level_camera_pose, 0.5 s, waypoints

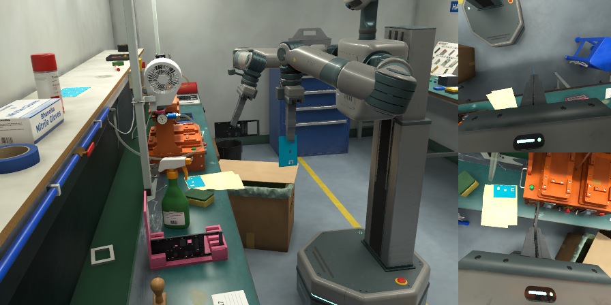R 4 449 1645, -37 93 -4, -13 -1 99, 5. L 182 393 1253, 0 100 -1, 12 -1 -99, 0. Base. Camera 632, -1 33 94, 100 3 0
R501612661463593496487499599005 L545598563500600499512499401000 B500500500

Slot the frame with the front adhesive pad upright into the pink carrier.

R501612661463593496487499599000 L545598563500600499512499401001 B500633499
